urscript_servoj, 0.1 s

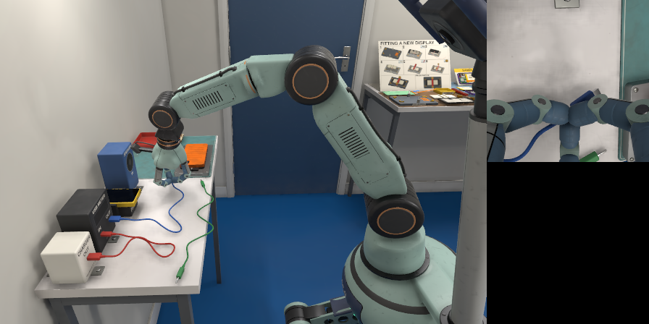R joints 16 16 84 -11 56 115, 541 -197 32, 13 -26 -96, -58 -80 14, 0, tips 0 -6 134, 6 5 132, -7 6 133. Torso joints 72. Base. Camera 352 607 516, -3 -88 -47, -100 4 -2
servoj([0.2729, 0.2834, 1.4596, -0.1907, 0.9826, 2.0124])
rq_move(255)
set_thumb([0.000, -0.006, 0.134])
set_index([0.006, 0.005, 0.132])
set_middle([-0.007, 0.006, 0.133])
set_torso([0.072])
set_base([0.000, 0.000, 0.0000])

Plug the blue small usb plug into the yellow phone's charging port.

servoj([0.2733, 0.2821, 1.4557, -0.1898, 0.9875, 2.0110])
rq_move(254)
set_thumb([0.000, -0.001, 0.130])
set_index([0.003, 0.002, 0.128])
set_middle([-0.001, 0.001, 0.128])
